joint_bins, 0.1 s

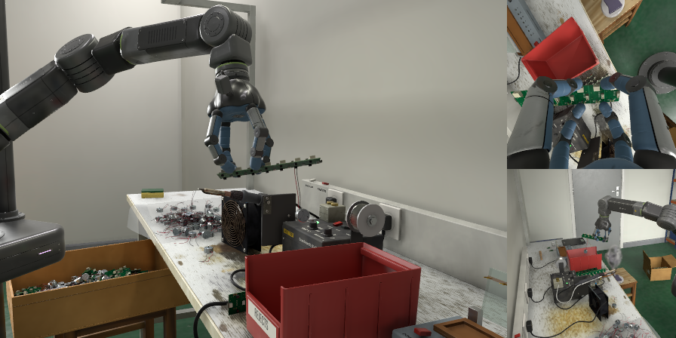R joints 125 -50 105 69 -142 -76 22, 620 103 267, 24 -20 -95, -82 48 -31, 44, tips 0 -30 146, 31 -2 144, 0 30 146, -30 4 146. Camera 921 -576 349, -38 92 -12, 92 39 1

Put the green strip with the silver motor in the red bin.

140 122 130 116 134 129 115 49 128 128 128 128 128 128 128 128 128 128 128 128
